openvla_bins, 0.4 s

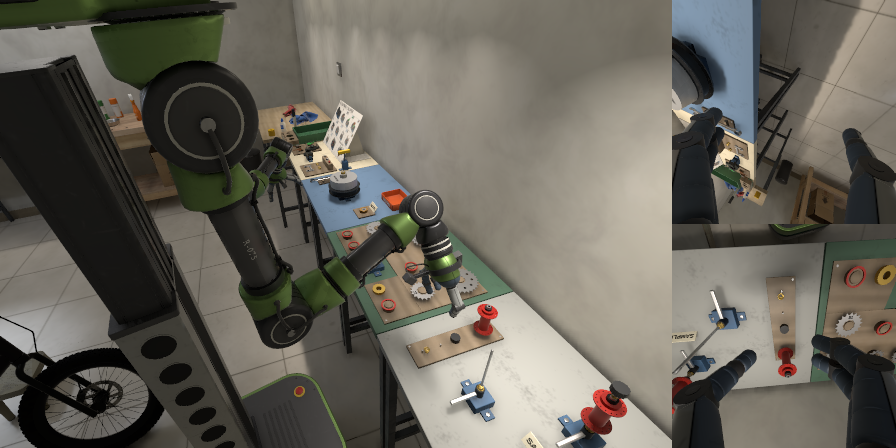R 249 174 752, 23 74 63, -33 -55 76, 60, tips 0 -39 145, 12 38 146, -12 38 147. L -224 -149 1434, 21 46 86, -84 54 -8, 126, tips 0 75 145, 12 -74 147, -12 -74 147. Camera 1620, -8 -82 -56

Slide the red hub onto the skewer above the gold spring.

182 110 162 118 122 139 123 128 128 128 128 128 128 128 128 128 128 128 128 128 128 128 255 128 128 128 128 128 128 128 128 128
